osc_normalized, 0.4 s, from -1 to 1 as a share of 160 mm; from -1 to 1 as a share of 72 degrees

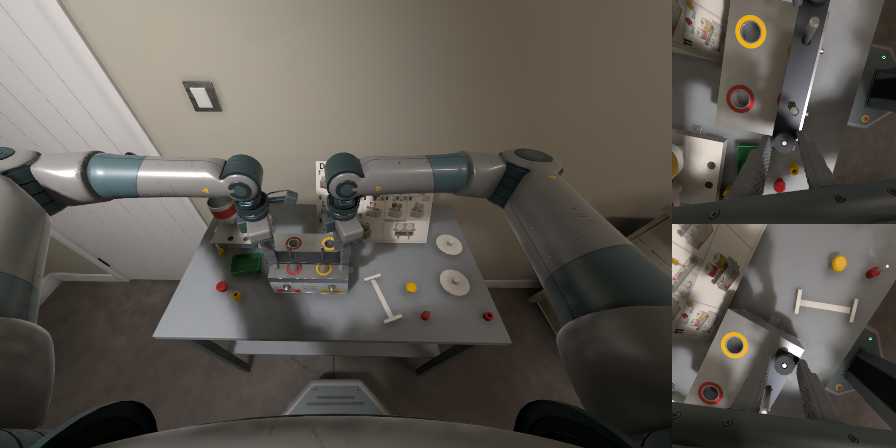R 481 -16 184, 0 0 -100, -94 -33 0, 40. L 485 180 178, 0 0 -100, -94 -33 0, 40. Base. Head 0 49. Camera 134 1 704, 66 0 -75, 0 -100 0

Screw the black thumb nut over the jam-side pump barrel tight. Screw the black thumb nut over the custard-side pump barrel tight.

[-0.003, 0.004, 0.001, 0.000, 0.001, 0.581, 0.38, -0.001, -0.003, -0.001, -0.001, 0.001, 0.581, 0.38, 0.000, 0.000, 0.000, 0.000, 0.000]
